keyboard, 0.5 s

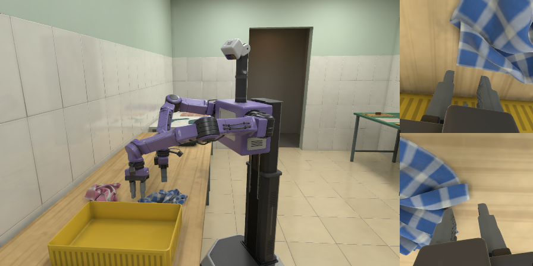R -188 544 1234, 1 100 -3, -13 4 99, 32. L -279 544 1047, 3 99 -14, 99 -5 -14, 33. Base. Camera 616, 0 24 97, 100 1 0

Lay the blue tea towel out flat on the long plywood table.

R> f7 s3 e1 L> a2 f7 s2
